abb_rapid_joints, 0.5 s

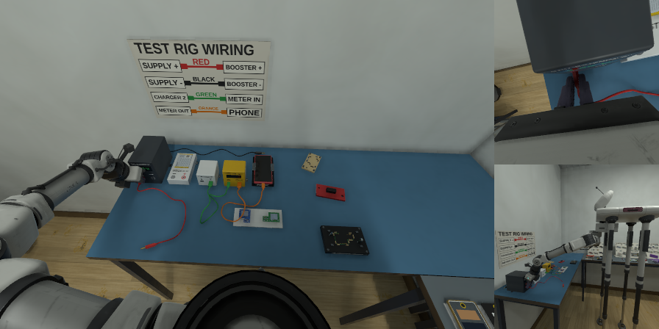R joints -86 97 115 82 -106 -41 10, 714 438 45, 43 0 -90, 1 -100 0, 10. Torso joints 675. Base. Camera 248 4 666, 68 3 -74, 5 -100 0
MoveAbsJ [-86.4,97.1,115.2,82.3,-106.4,-41.0,10.4], vmax, fine, tool0;
g_MoveTo 10.2;
Set_torso [675.0];
Set_base [0.0,0.0,0.0];

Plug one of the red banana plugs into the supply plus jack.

MoveAbsJ [-87.1,97.0,115.2,83.3,-105.4,-39.4,9.9], vmax, fine, tool0;
g_MoveTo 24.2;
Set_base [0.2,0.1,0.0];
